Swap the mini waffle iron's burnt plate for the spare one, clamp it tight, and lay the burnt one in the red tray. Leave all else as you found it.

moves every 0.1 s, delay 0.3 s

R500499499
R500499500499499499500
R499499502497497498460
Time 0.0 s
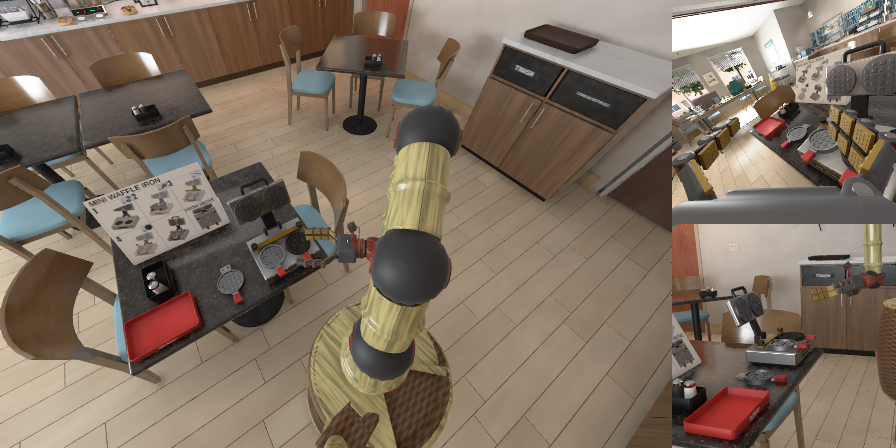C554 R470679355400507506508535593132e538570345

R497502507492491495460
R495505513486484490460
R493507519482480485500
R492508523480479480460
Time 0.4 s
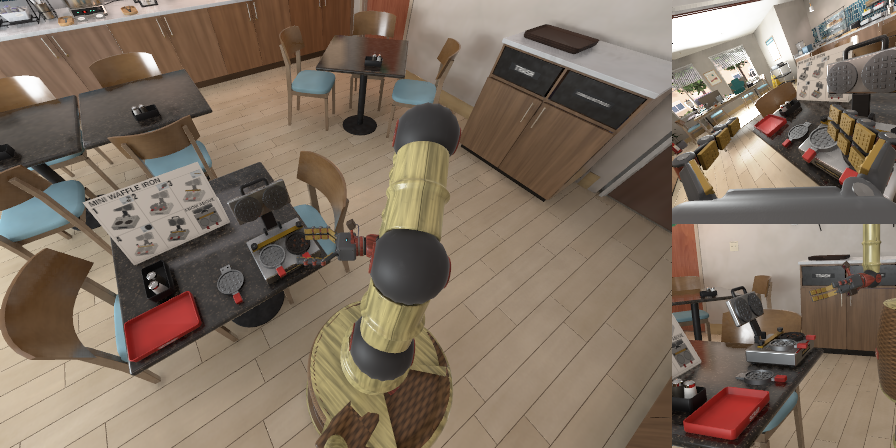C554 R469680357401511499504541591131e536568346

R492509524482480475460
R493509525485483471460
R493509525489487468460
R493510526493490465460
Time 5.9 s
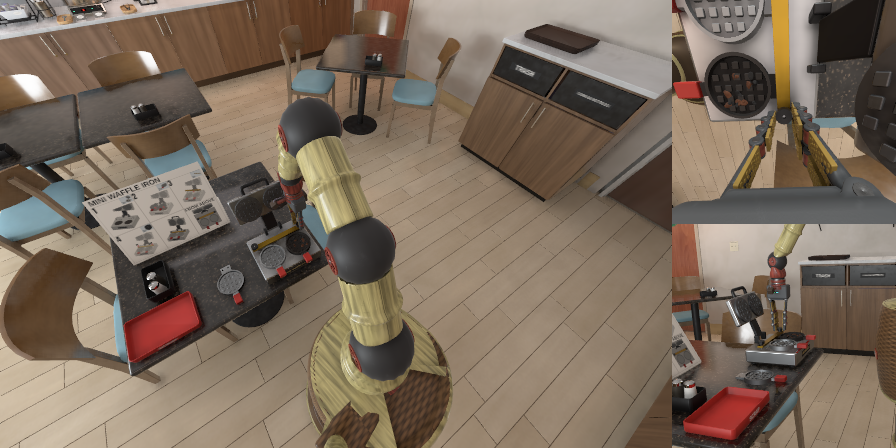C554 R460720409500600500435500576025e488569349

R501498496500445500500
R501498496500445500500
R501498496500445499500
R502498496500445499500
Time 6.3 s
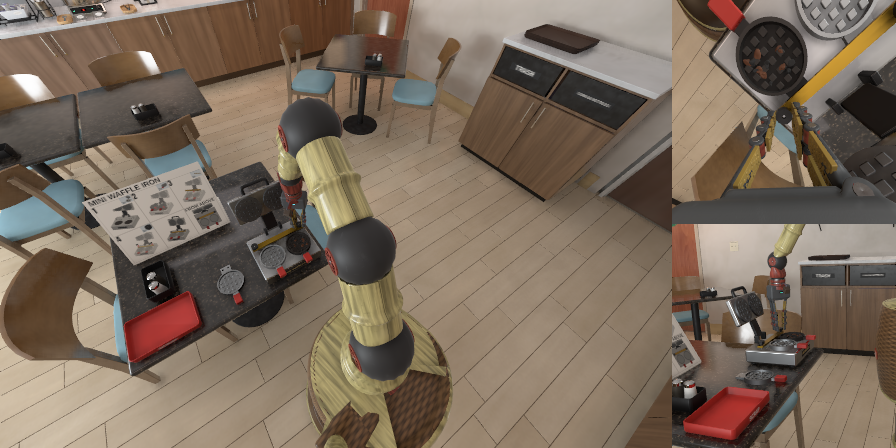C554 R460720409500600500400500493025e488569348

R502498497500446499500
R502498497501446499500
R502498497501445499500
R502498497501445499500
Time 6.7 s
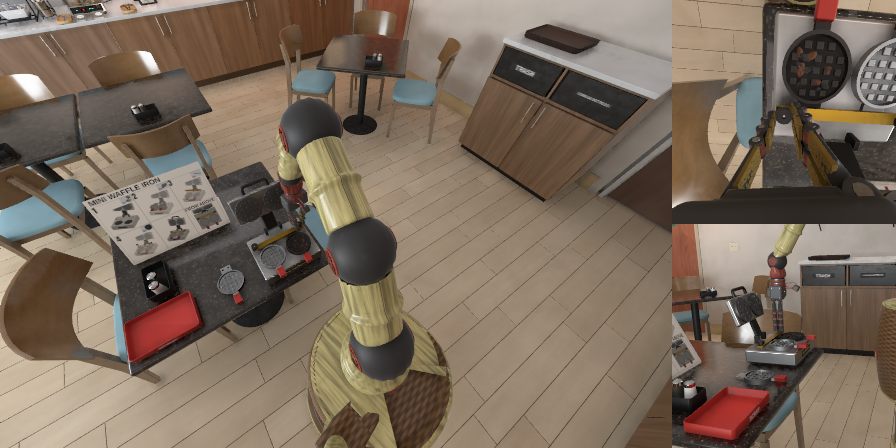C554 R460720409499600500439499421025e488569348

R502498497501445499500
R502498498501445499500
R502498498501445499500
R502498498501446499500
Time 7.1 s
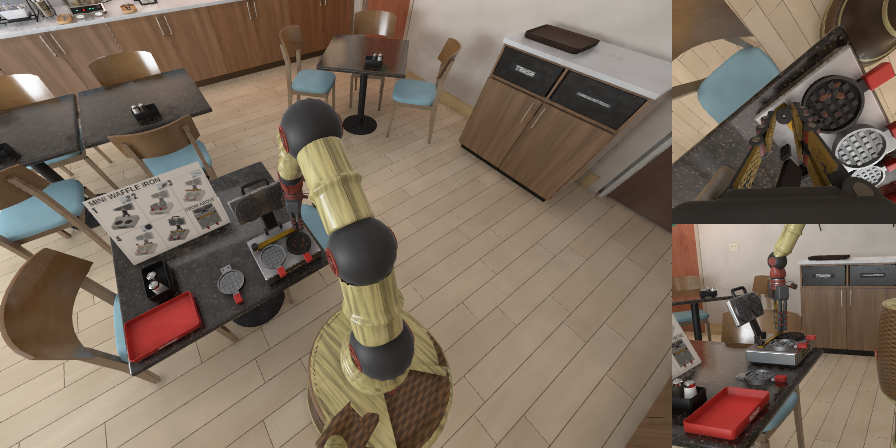C554 R460720409499600499517500402025e488569348

R502498499501446500500
R502498499501446500510
R502498499501450500500
R502498499501458500500
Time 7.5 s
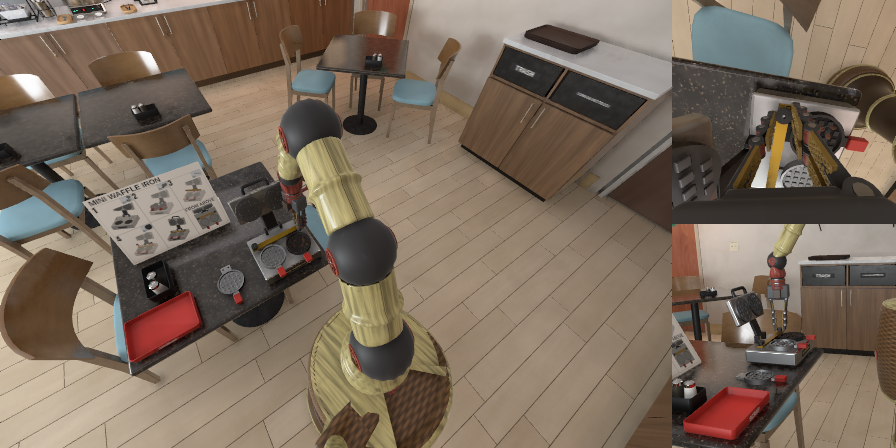C554 R460720409500600499584500446025e488569348

R502498499501475500500
hold
hold
R499499499
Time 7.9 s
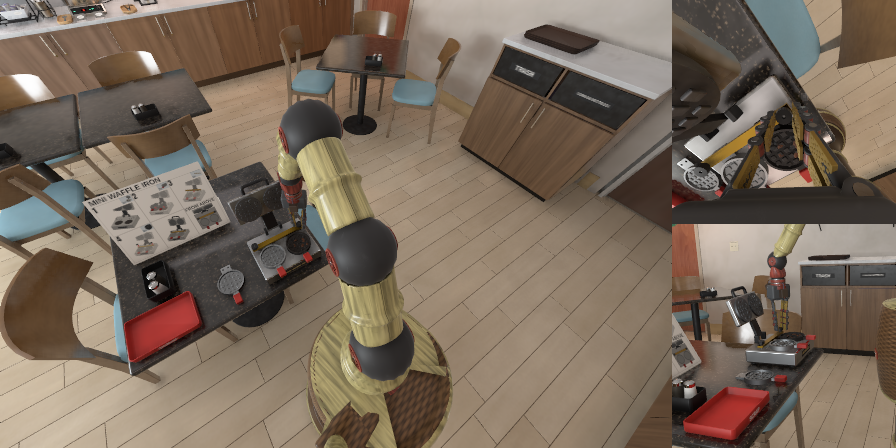C554 R460720409500600500599500512032e488569348

hold
hold
hold
R501498499500516500500
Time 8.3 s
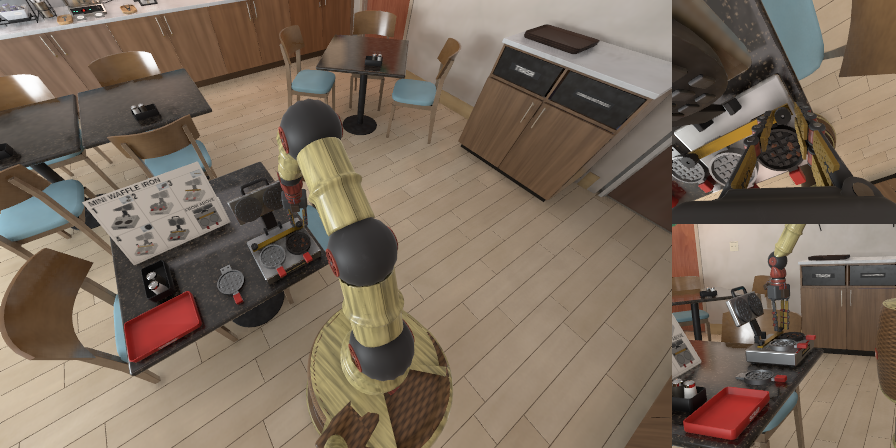C554 R460720409500600500599500515035e488570348

R500498499500534500500
R500498499500545500500
R500498499500549500500
R500498499500551501500
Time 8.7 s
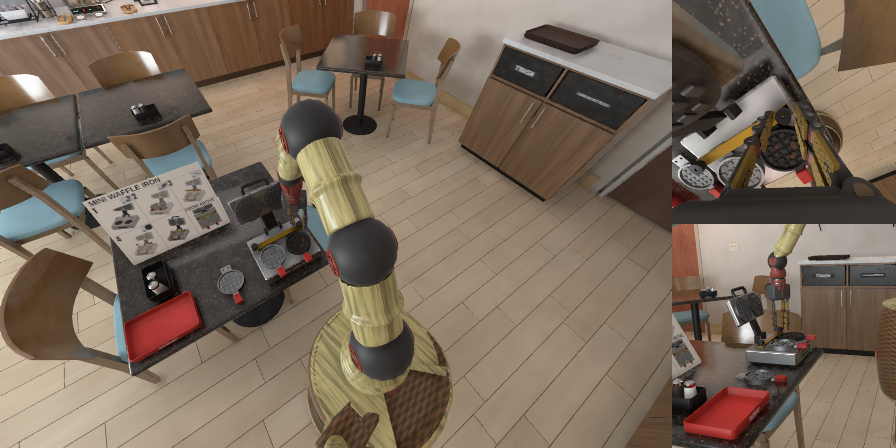C554 R460720409500600500599500489035e488570348

R500498498500551501500
R501498498500551500500
R500498499500552500500
R500498499499552500500
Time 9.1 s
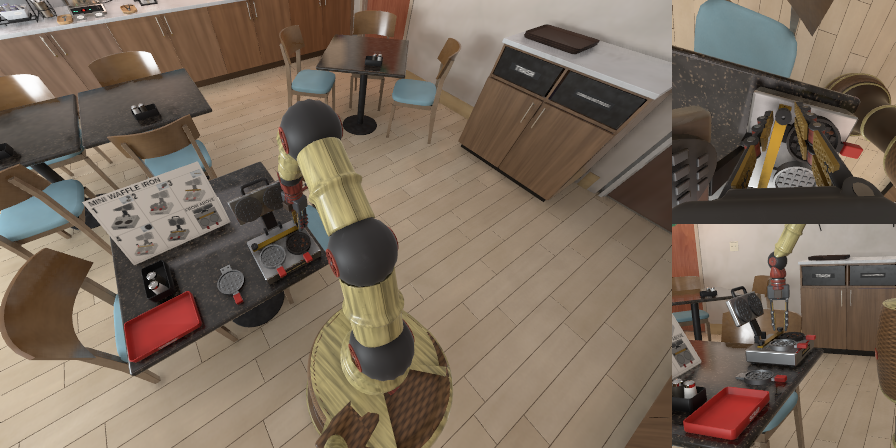C554 R460720409500600500565500424035e488569348

R500498499499551500500
R500498499500551500500
R500498499500551500500
R501498499500551500500
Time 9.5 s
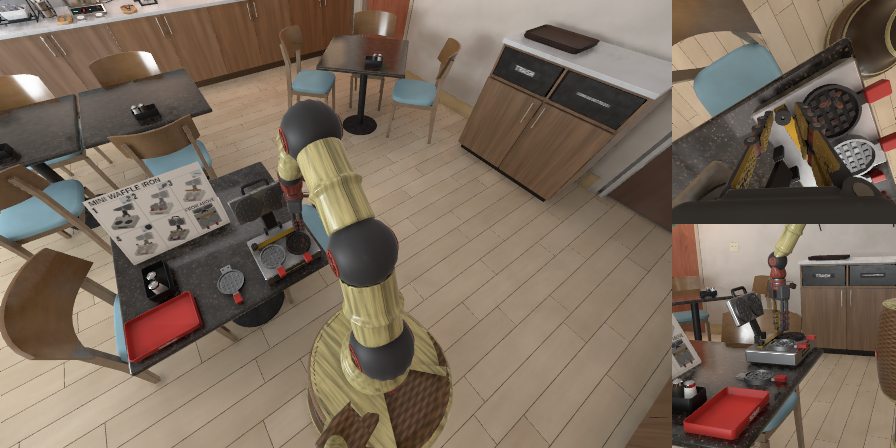C554 R460720409500600500491500400035e488570348

R501498499500552500500
R500498498500552501500
R500498498500551501500
R500499499499551500500
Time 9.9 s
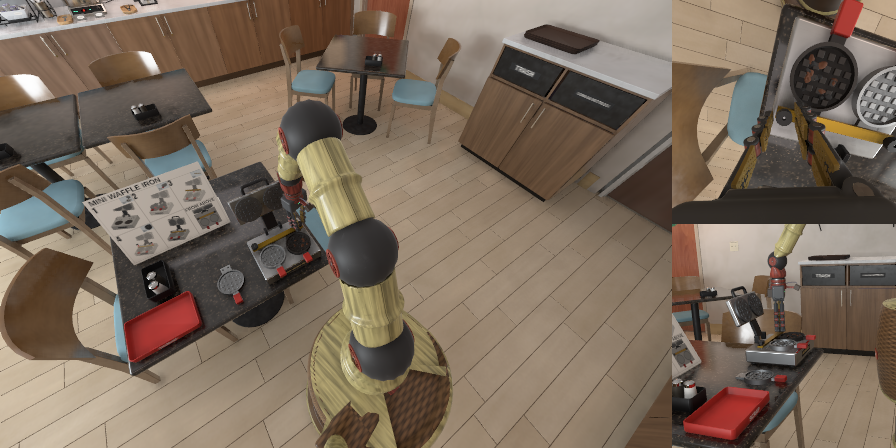C554 R460720409501600500424500436035e488570348

R500499499499551500500
R500498499500551500500
R501498499500552500500
R500498498500552501500
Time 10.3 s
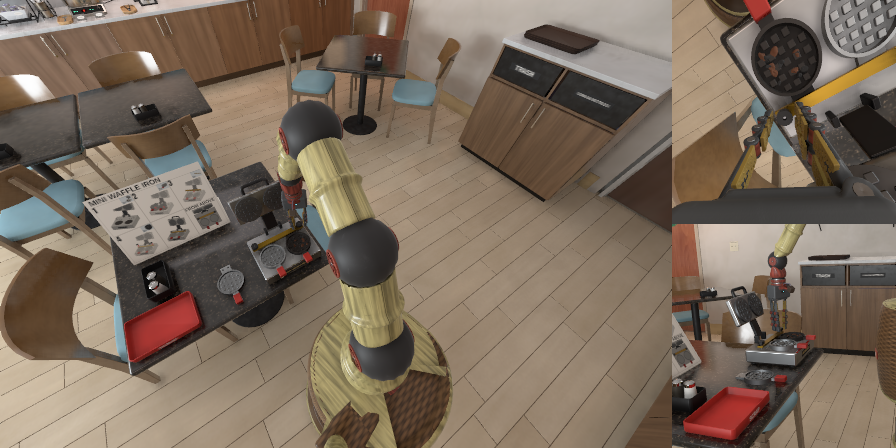C554 R460720409500600500400500508035e488570348

R500498498500551501500
R500498499500551500500
R501499499499551500500
R500499499500551500500
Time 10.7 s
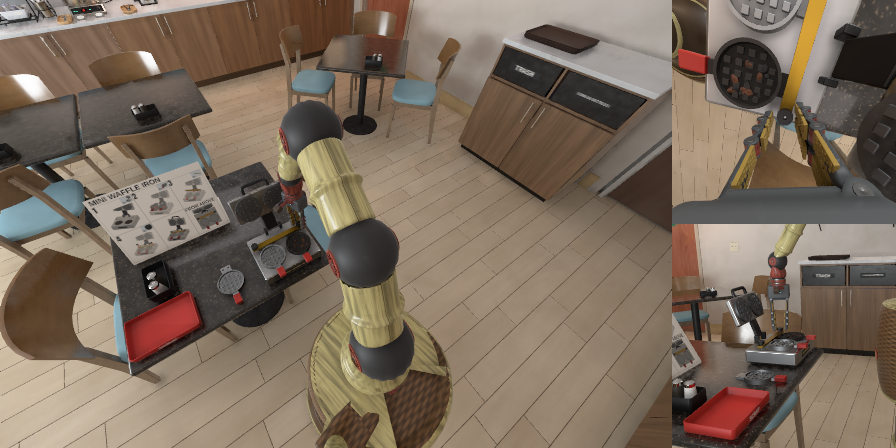C554 R460720409500600500428500570035e488570348

R500498499500552500500
R500497498500552501500
R500498498500550501482
R500498499500546500500
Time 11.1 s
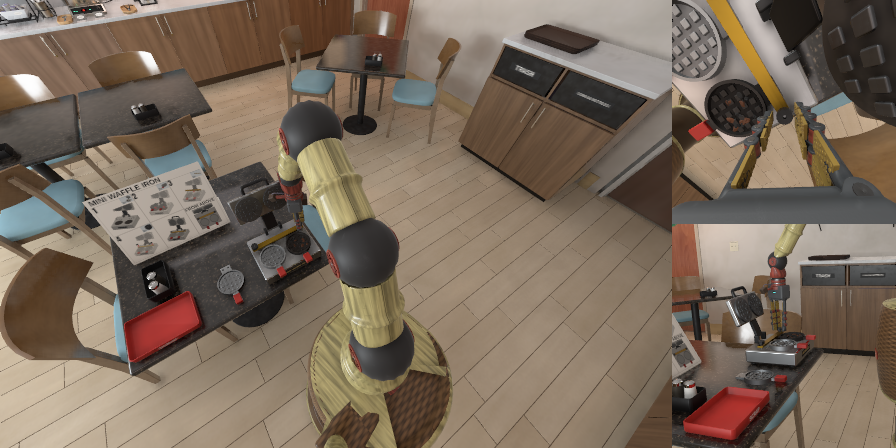C554 R460720409500600500508500600035e488570348

R500498499500539500500
R500498499500523500500
R500499499500505500500
R500499499500483500500
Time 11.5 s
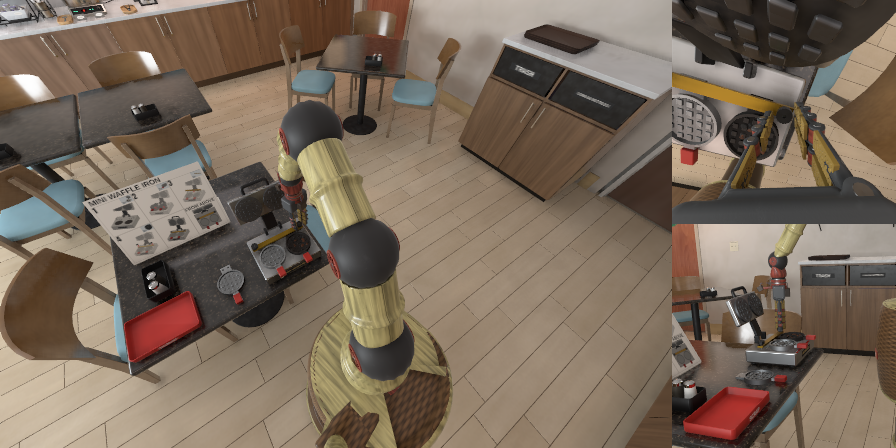C554 R460720409500600500570500571035e488570347

R500498499500465500500
R500498499501454500500
R500498499501448500500
R500498498501445500500
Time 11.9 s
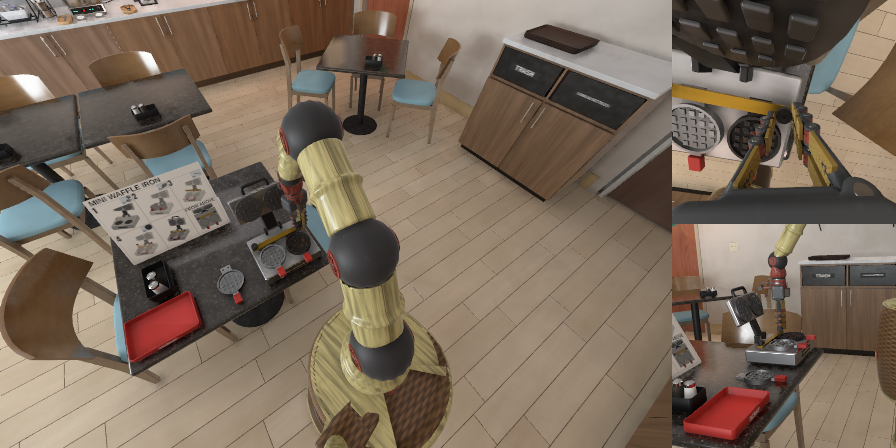C554 R460720409500600500554500584025e488570348

R500498498501445500500
R500498498501445500500
R500498497501445500500
R500498497501445500500
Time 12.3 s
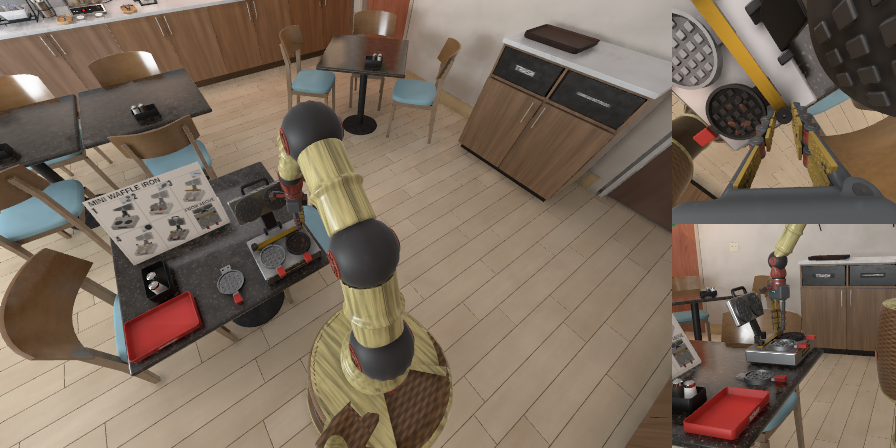C554 R460720409500600500487500599025e488570347

R500498497500445500500
R500498496500445500500
R500498496500446500500
R501498496500446499500
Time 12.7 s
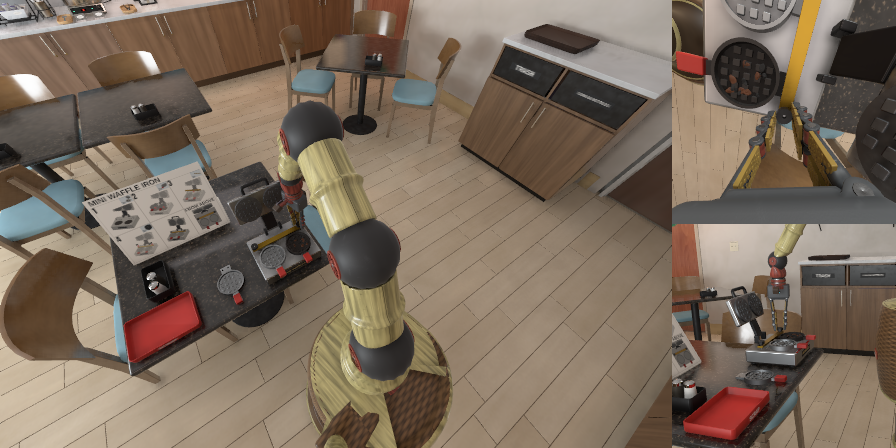C554 R460720409500600500412500548025e488570347

R501498496500445499500
R501498496500445499500
R501498496500445499500
R502498496500445499500
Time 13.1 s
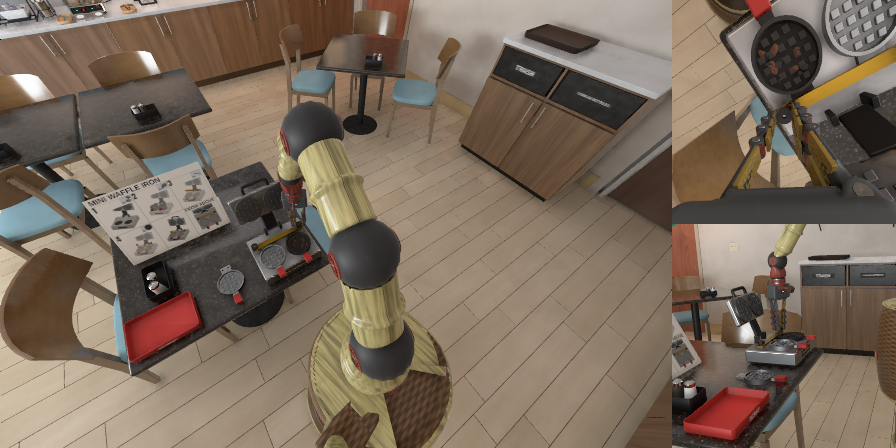C554 R460720409500600501406500467025e489570347

R502498496500445499500
R502498496500445499500
R502498496501445499500
R502498496501446499500
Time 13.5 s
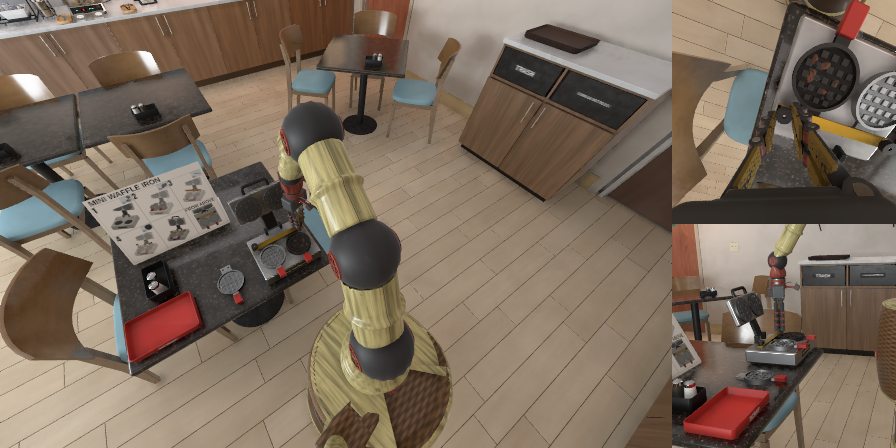C554 R460720409499600500461500408024e489570347

R502498497501446499500
R502498497501445499500
R502498497501445499500
R502498498501445499500
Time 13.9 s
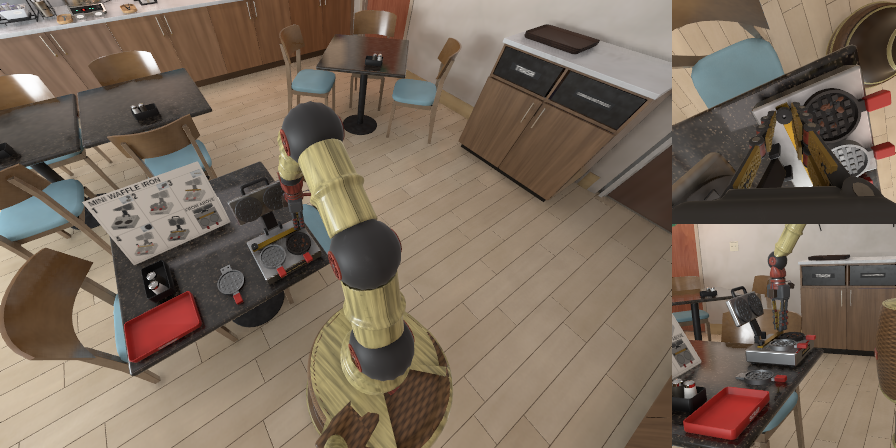C554 R460720409499600500542500409024e489570347

R502498498501446499510
R502498498501451499500
R502498498501458500500
R502498498500475500500
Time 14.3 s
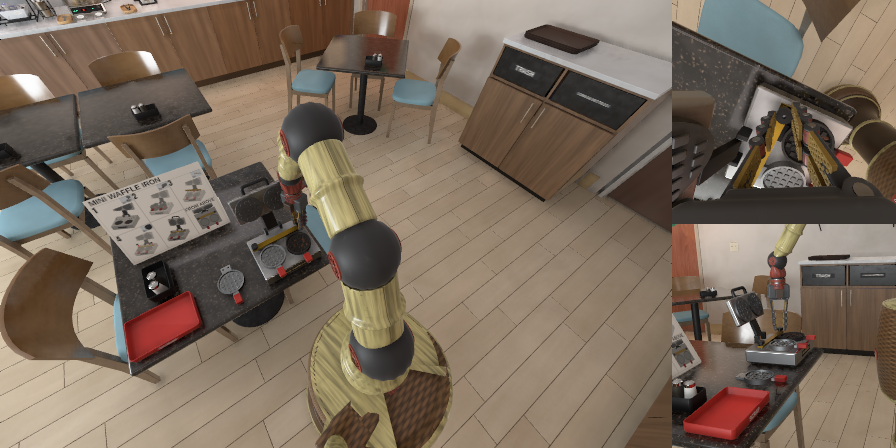C554 R460720409500600500595500470024e489570347

hold
R501498499500499500500
hold
hold
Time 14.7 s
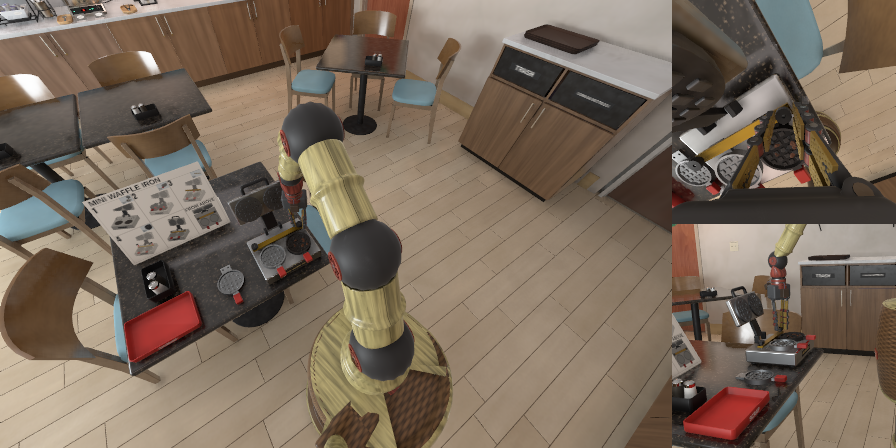C554 R460720409500600500600500509035e489570347

R500499499
hold
hold
hold
R500498499500518500500
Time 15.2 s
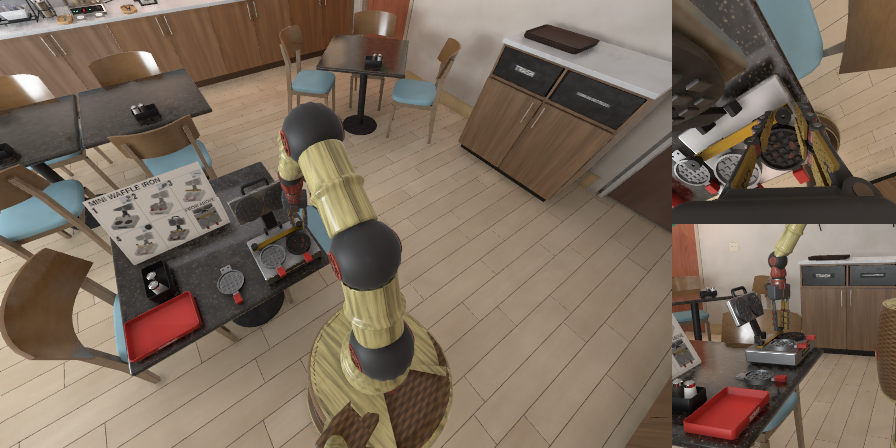C554 R460720409500600500600500509035e489570347

R500498499500537500500
R500498499500547500500
R500498499500552500500
R500498498500554500500
R500498498499554500500
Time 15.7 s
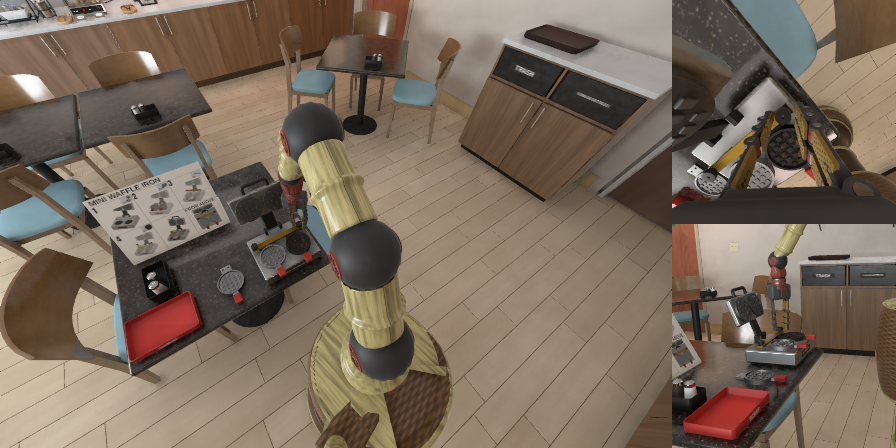C554 R460720409500600500596500473035e489570347

R500498499499555500500
R501499499500555500500
R500499499500555500500
R500498499500555500500
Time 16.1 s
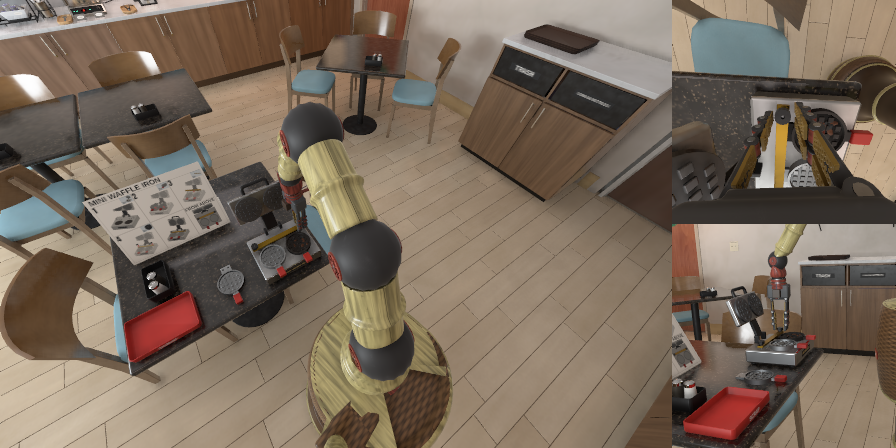C554 R460720409500600500546500411035e489570347

R500498499500554500500
R500498498500554501500
R500498498499555501500
R501498499499555500500
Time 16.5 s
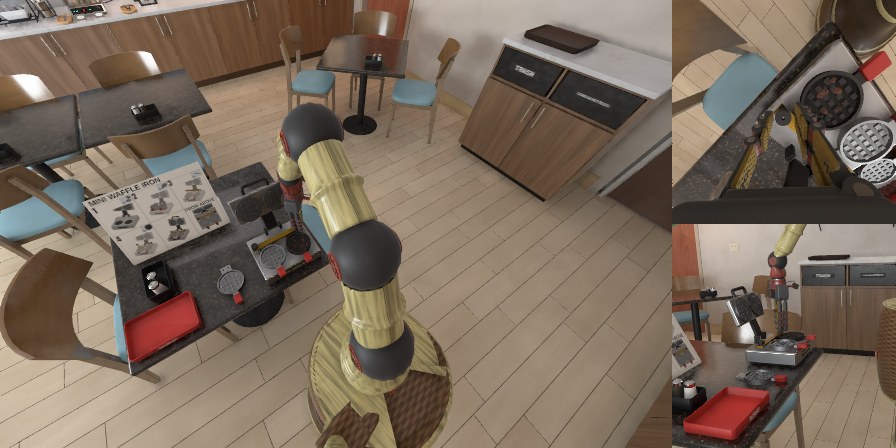C554 R460720409500600500465500406035e488570347

R501498499500555500500
R500498499500555500500
R500498499500554501500
R500499499500554501500
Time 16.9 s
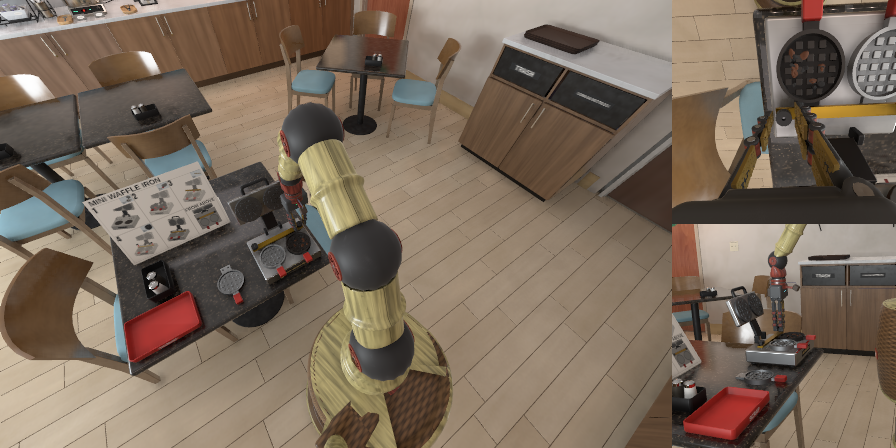C554 R460720409500600500407500463035e489570347

R501499498499555500500
R500498499499555500500
R500498499500555500500
R500498499500555500500
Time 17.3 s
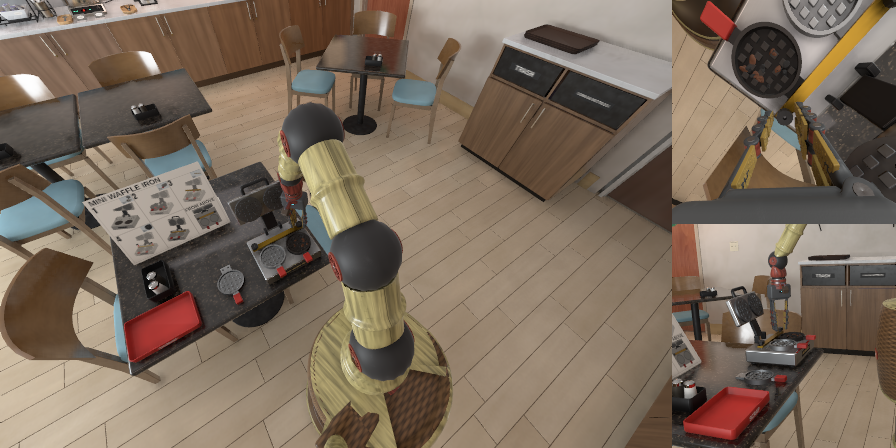C554 R460720409500600500410500544035e489570347

R500498498500554501500
R500498499500554501500
R500498499500555500500
R500498499499554500482
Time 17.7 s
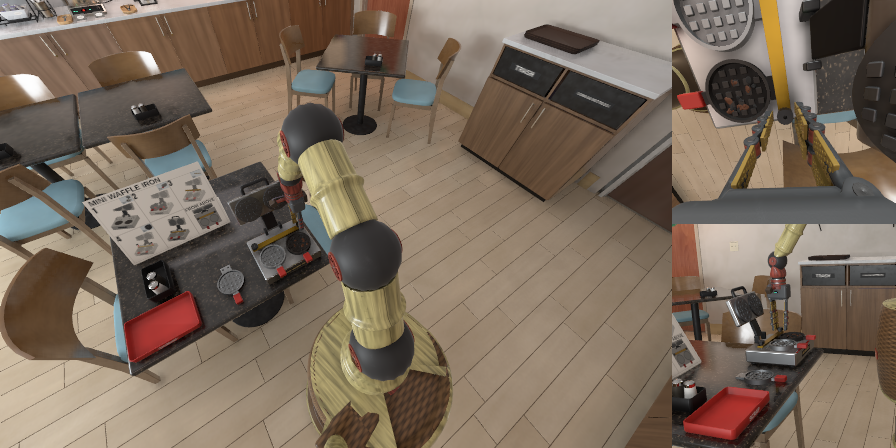C554 R460720409500600500472500596035e489570347

R500498498500549500500
R501498499500542500500
R500498499500525500500
R500499499500505500500
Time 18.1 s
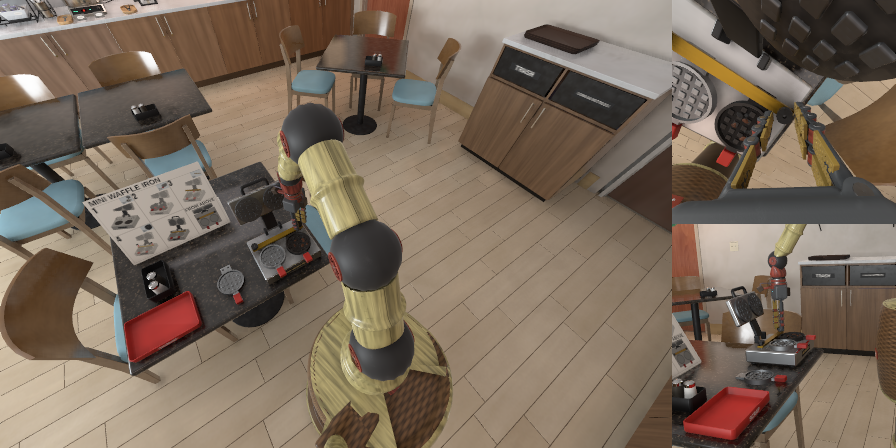C554 R460720409500600500551500586035e489570347

R500499499500483500500
R500498499501465500500
R500498498501454500500
R500498498500448500500
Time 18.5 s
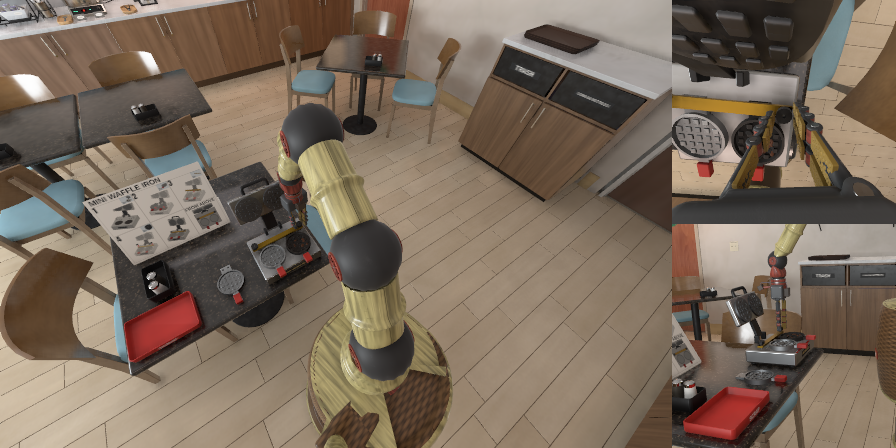C554 R460720409500600500574500568027e489570347

R500498498500445500500
R500498498501445500500
R500498497501445500500
R500498497501445500500
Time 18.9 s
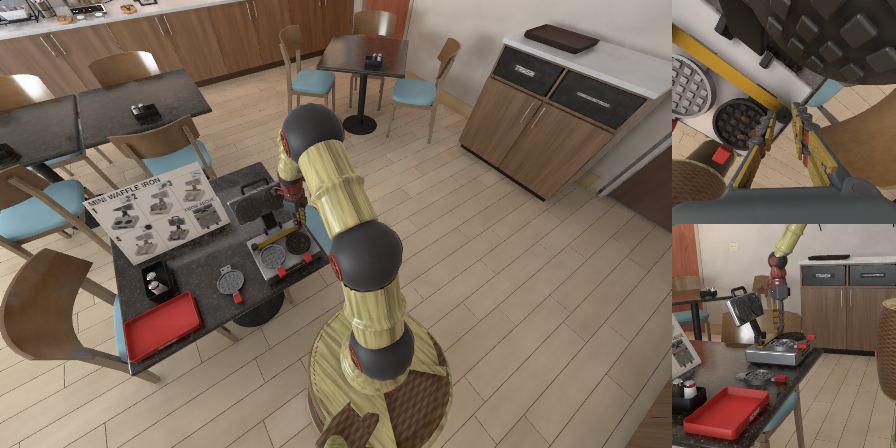C554 R460720409500600500508500600025e489570346

R500498497500445500500
R500498496500445500500
R500498496500445500500
R500498496500445500500
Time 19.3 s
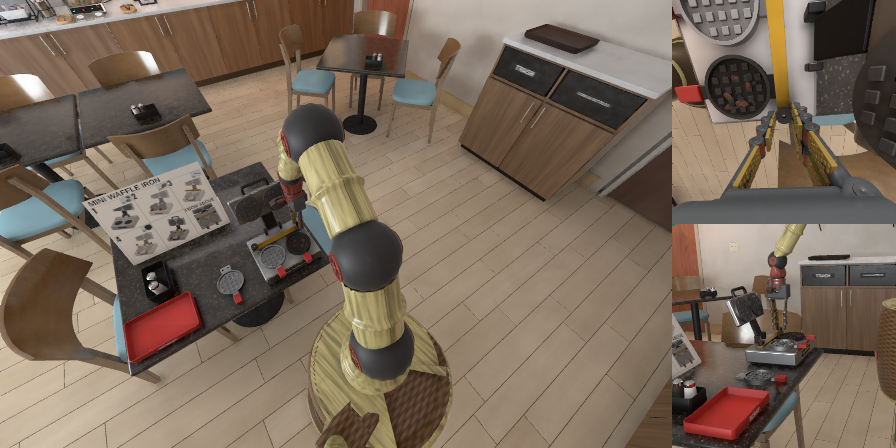C554 R460720409500600500431500573025e489570346

R501498496500446500500
R501498495500446500500
R501498495500445499500
R502498495500445499500
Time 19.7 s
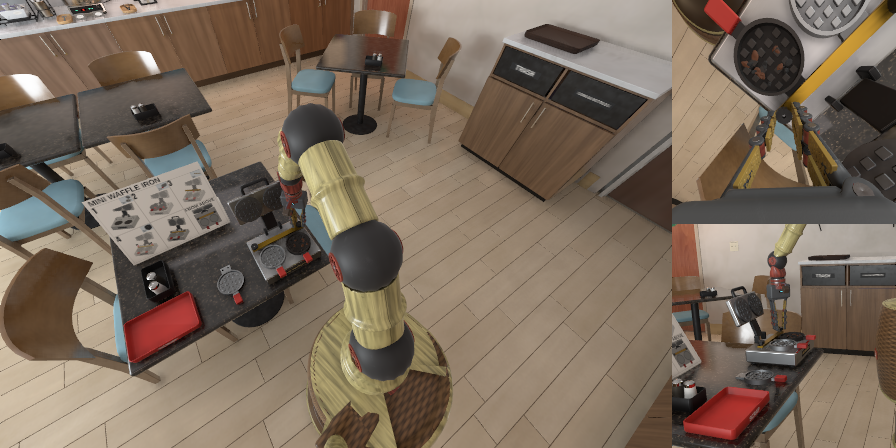C554 R460720409500600500400500498025e489570346

R502498496500445499500
R502498496500445499500
R502498496500445498500
R502498496501445498500
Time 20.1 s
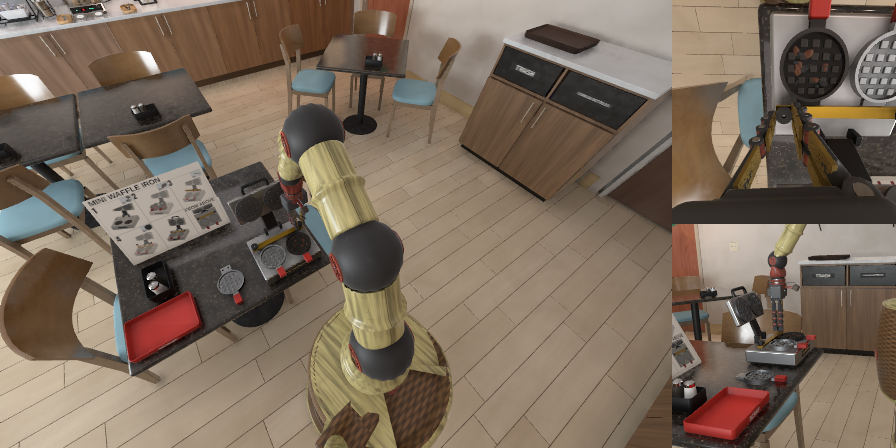C554 R460720409499600500435500424025e489570346

R503498496501446499500
R503498497501446499500
R503498497501445499500
R503498498501445499500
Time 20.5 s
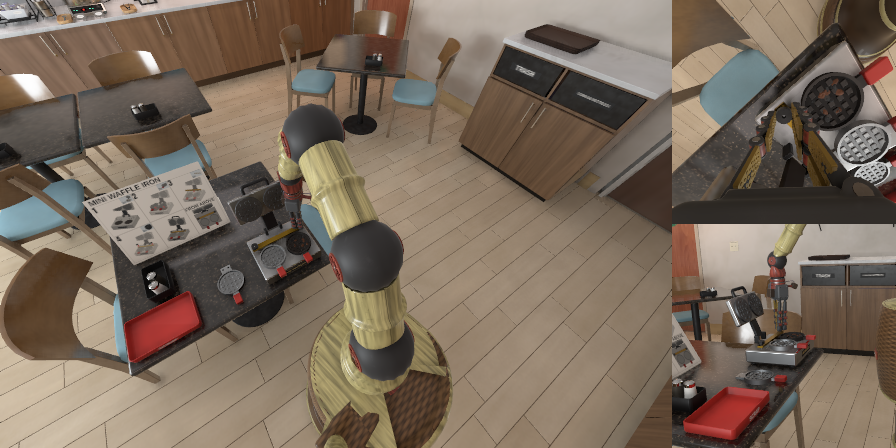C554 R460720409499600500512500401025e489570346

R502498498501445499500
R502498498501446500510
R502498498501451500500
R502498499501458500500
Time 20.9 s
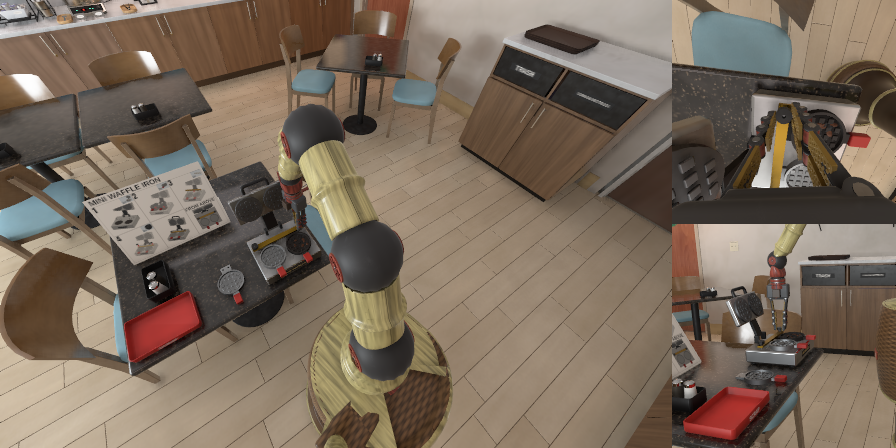C554 R460720409500600500582500442025e489571346

R502498499501475500500
hold
R499498499500499500500
hold
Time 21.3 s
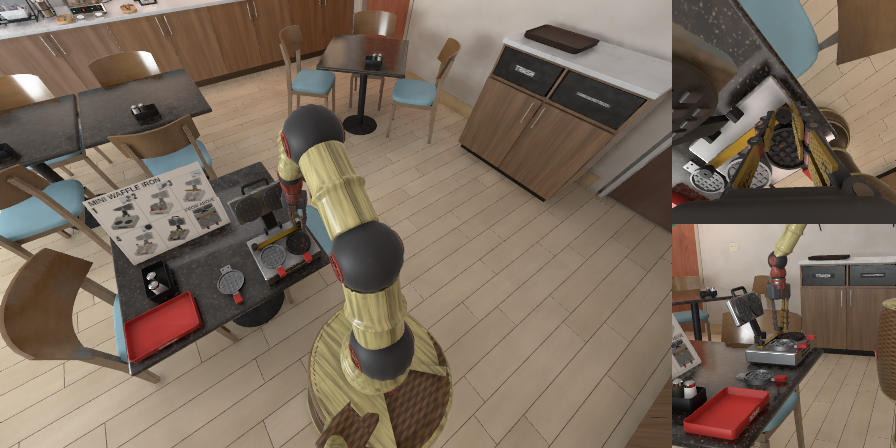C554 R460720409500600500600500507034e489570346

hold
hold
R501498499500518500500
R501498499500537500500
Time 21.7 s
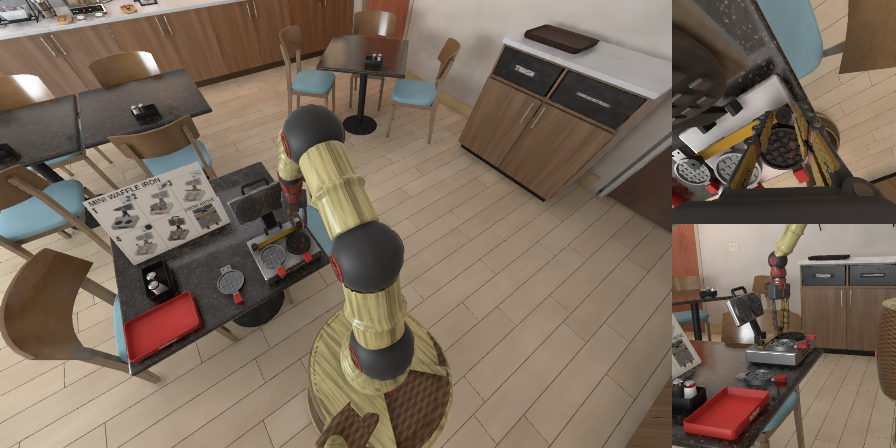C554 R460720409500600500600500510035e489571346

R500499499500547500500
R500499499500552500500
R500498499499554500500
R500498499499555500500
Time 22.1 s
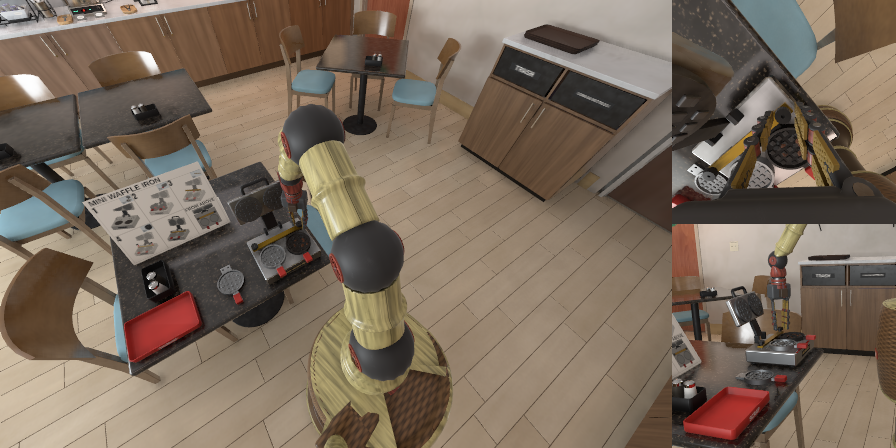C554 R460719409500600500596500473035e489571346

R500498499500555500500
R501498498500555500500
R501498499500555500500
R500498499500554500500
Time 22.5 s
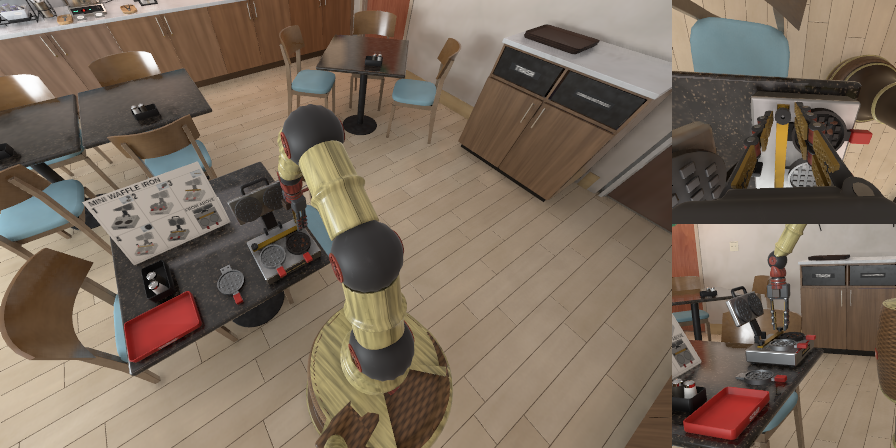C554 R460720409500600500546500411035e489571346

R500498499500554500500
R500498499500555501500
R500499499500555501500
R500498499499555500500
